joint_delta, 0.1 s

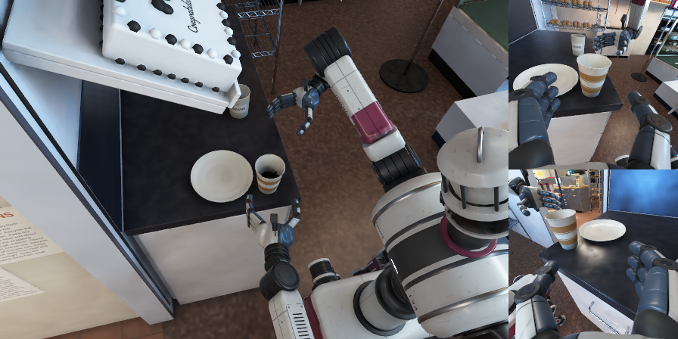R joints 152 46 -81 105 69 -112 -81, 288 -557 89, 79 55 -27, 57 -82 1, 108, tips 0 -64 145, 23 62 147, 0 61 147, -23 62 147. L joints 97 12 83 102 -30 -13 26, 415 -252 110, -20 -95 -22, -98 20 2, 107, tips 0 63 145, 23 -62 147, 0 -62 147, -23 -61 147. Torso joints 177. Camera 592 173 952, -15 -54 -83, -97 23 3

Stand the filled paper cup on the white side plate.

R498440514607477535444501t500500500i500500500m500500500r500500500 L501500499501500501501501t500500500i500499500m500500500r500500500
